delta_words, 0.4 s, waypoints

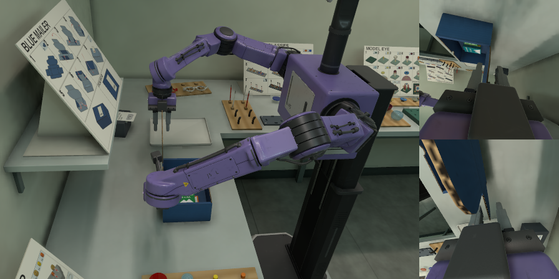R -125 645 1056, -1 100 -8, -99 -2 -12, 32. L -85 672 735, -9 71 70, -99 -1 -12, 32. Base. Camera 1661, 4 54 84, 100 -8 0

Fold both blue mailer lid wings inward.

R right 1 down 1 near 1 tipaway 0 L right 1 tipaway 0 B500500500
